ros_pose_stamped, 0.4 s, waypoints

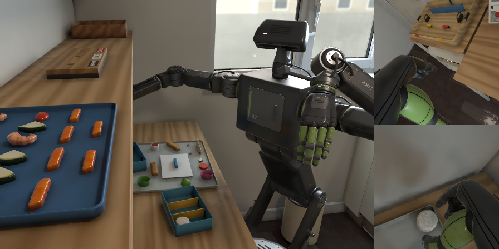R 489 -654 90, 32 12 -94, 16 -98 -7, 34, tips 15 13 124, 15 81 125, 6 44 74, -10 40 66, -21 39 59. L 376 333 375, -1 1 -100, -90 -43 0, 96, tips 15 12 123, 21 -106 124, 4 -106 125, -13 -107 122, -28 -104 102. Base. Camera 1046 678 740, -59 -71 -40, -77 64 0
right_pose: {position: {x: 0.4891, y: -0.6539, z: 0.0903}, orientation: {x: -0.982, y: -0.074, z: -0.168, w: 0.050}}
right_gripper: {position: 0.0344}
right_thumb: {thumb_x: 0.0147, thumb_y: 0.0127, thumb_z: 0.1243}
right_index: {index_x: 0.0145, index_y: 0.0805, index_z: 0.1255}
right_middle: {middle_x: 0.0060, middle_y: 0.0437, middle_z: 0.0741}
right_ring: {ring_x: -0.0097, ring_y: 0.0400, ring_z: 0.0659}
right_little: {little_x: -0.0212, little_y: 0.0391, little_z: 0.0595}
left_pose: {position: {x: 0.3764, y: 0.3325, z: 0.3749}, orientation: {x: -0.845, y: 0.535, z: 0.005, w: 0.001}}
left_gripper: {position: 0.0960}
left_thumb: {thumb_x: 0.0150, thumb_y: 0.0120, thumb_z: 0.1231}
left_index: {index_x: 0.0211, index_y: -0.1057, index_z: 0.1242}
left_middle: {middle_x: 0.0040, middle_y: -0.1062, middle_z: 0.1253}
left_ring: {ring_x: -0.0126, ring_y: -0.1069, ring_z: 0.1215}
left_little: {little_x: -0.0282, little_y: -0.1044, little_z: 0.1022}
base: {forward: 0.0000, left: 0.0000, turn_left: 0.000}

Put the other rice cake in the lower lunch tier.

right_pose: {position: {x: 0.4889, y: -0.6667, z: 0.0903}, orientation: {x: -0.983, y: -0.042, z: -0.172, w: 0.045}}
right_gripper: {position: 0.0347}
right_thumb: {thumb_x: 0.0149, thumb_y: 0.0119, thumb_z: 0.1243}
right_index: {index_x: 0.0146, index_y: 0.0807, index_z: 0.1255}
right_middle: {middle_x: 0.0060, middle_y: 0.0437, middle_z: 0.0742}
right_ring: {ring_x: -0.0098, ring_y: 0.0399, ring_z: 0.0659}
right_little: {little_x: -0.0210, little_y: 0.0391, little_z: 0.0594}
left_pose: {position: {x: 0.3763, y: 0.3332, z: 0.3748}, orientation: {x: -0.845, y: 0.535, z: 0.004, w: 0.001}}
base: {forward: -0.0001, left: 0.0001, turn_left: -0.001}
